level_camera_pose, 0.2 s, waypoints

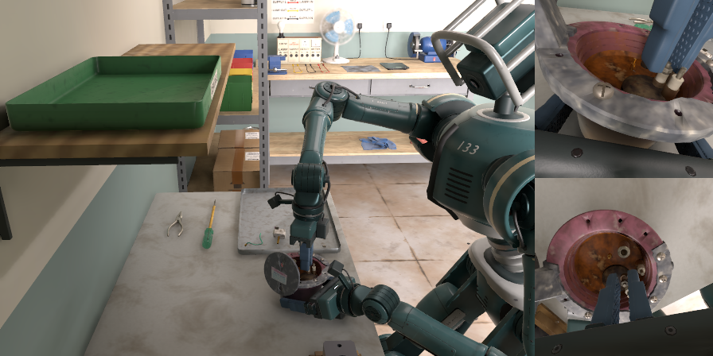R 84 610 938, 0 100 0, 34 0 94, 11. L 70 679 926, -73 29 61, 64 -2 77, 99. Base. Camera 703, 0 39 92, 100 1 0
R521652484500600500534500594011 L518670482427529561564498577099 B500500500

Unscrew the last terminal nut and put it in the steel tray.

R521652484500600500510500600007 L518670481427529561564498577089
